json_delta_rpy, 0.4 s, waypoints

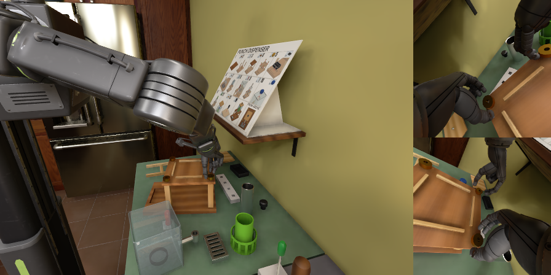R 481 -50 167, -7 -8 -99, 68 72 -10, 38, tips 13 14 104, 20 64 105, 5 64 105, -8 34 52, -18 33 48. L 524 103 169, -10 3 -99, -95 28 10, 38, tips 12 -14 104, 20 -64 105, 5 -64 105, -8 -34 53, -18 -33 48. Base. Camera 297 -662 549, 26 90 -36, 96 -29 -2

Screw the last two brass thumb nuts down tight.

{"right": {"position": {"x": 4.2, "y": -0.4, "z": 2.1}, "rotation": {"roll": 0.5, "pitch": 0.0, "yaw": 35.9}, "thumb": {"thumb_x": 0.1, "thumb_y": -0.9, "thumb_z": 0.0}, "index": {"index_x": 0.0, "index_y": 0.1, "index_z": 0.0}, "middle": {"middle_x": 0.0, "middle_y": -0.2, "middle_z": 0.0}, "ring": {"ring_x": 0.0, "ring_y": 0.1, "ring_z": 2.7}, "little": {"little_x": 0.2, "little_y": 0.1, "little_z": 1.0}}, "left": {"position": {"x": 0.7, "y": 0.8, "z": 0.9}, "rotation": {"roll": 0.1, "pitch": -0.6, "yaw": 44.1}, "thumb": {"thumb_x": 0.1, "thumb_y": 0.4, "thumb_z": 0.0}, "index": {"index_x": 0.0, "index_y": -0.1, "index_z": 0.0}, "middle": {"middle_x": 0.1, "middle_y": -0.1, "middle_z": 0.0}, "ring": {"ring_x": 0.0, "ring_y": 0.0, "ring_z": 1.3}, "little": {"little_x": 0.0, "little_y": 0.0, "little_z": 1.0}}, "base": {"forward": -0.1, "left": 0.1, "turn_left": 0.0}}
